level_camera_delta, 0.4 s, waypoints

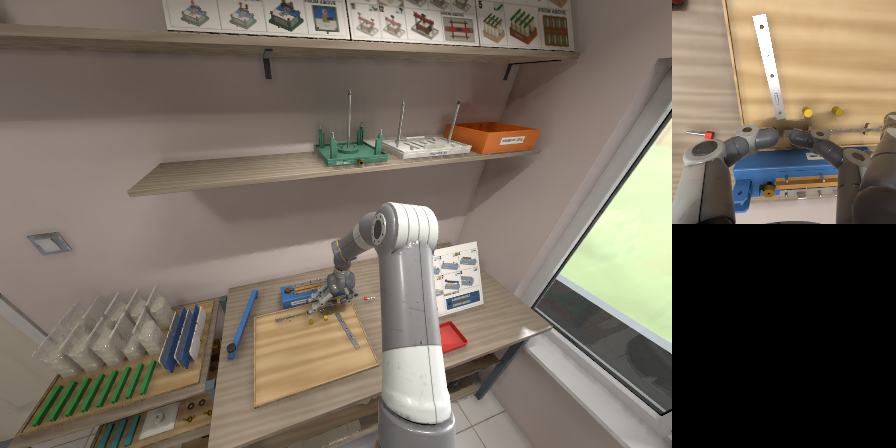R 11 778 621, -7 100 -2, -97 -7 -25, 11, tips 0 -19 157, 30 125 157, 0 16 160, -30 119 162. Base. Camera 886, 0 53 85, 100 0 0

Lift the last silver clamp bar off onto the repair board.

R470480550500555499501t500500500i500500500m500499500r500506495 B500500500
